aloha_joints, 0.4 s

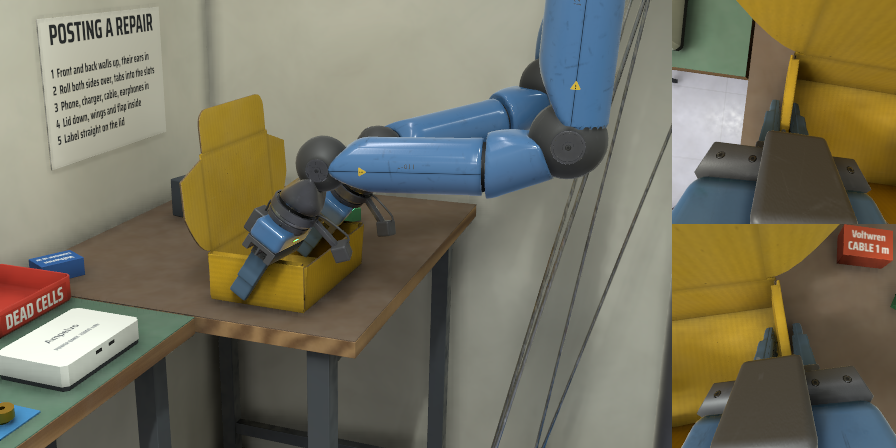R joints -44 11 72 -36 -65 54, 509 36 25, 60 -15 -78, -4 -99 17, 25. L joints 8 -6 94 2 -56 -12, 511 265 30, 53 4 -85, -4 -100 -7, 14. Torso joints 745. Base. Camera -39 1342 492, 34 -89 -29, -93 -36 0
[0.131, -0.099, 1.639, 0.037, -0.981, -0.202, 0.15, -0.768, 0.184, 1.249, -0.626, -1.127, 0.934, 0.27, 0.745, 0.000, 0.000, 0.000]

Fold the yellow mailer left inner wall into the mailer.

[0.107, -0.113, 1.616, -0.021, -0.886, -0.171, 0.11, -0.773, 0.192, 1.203, -0.667, -1.095, 0.986, 0.27, 0.744, 0.000, 0.000, 0.000]
